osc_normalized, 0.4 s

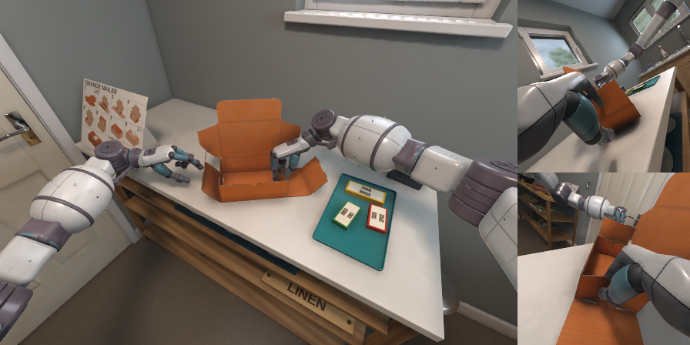R 765 -101 918, -25 21 -94, 8 98 20, 0, tips 20 48 152, 26 66 155, 9 56 77. L 758 207 967, 5 -72 -70, -4 69 -72, 37, tips 21 -18 153, 21 -97 154, 9 -54 93. Base. Head -2 42. Camera 190 -3 1465, 75 -3 -66, -4 -100 0

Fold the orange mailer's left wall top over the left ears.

[0.000, 0.000, 0.000, 0.000, 0.000, 0.000, 1.00, 0.000, 0.000, 0.000, 0.000, 0.000, 0.000, 0.000, 0.000, 0.000, 0.023, -0.358, 0.029, 0.017, 0.000, -0.003, 0.36, 0.000, 0.000, 0.000, 0.000, 0.000, 0.000, 0.000, 0.000, 0.000, 0.000, 0.000, 0.000, 0.000, 0.000]
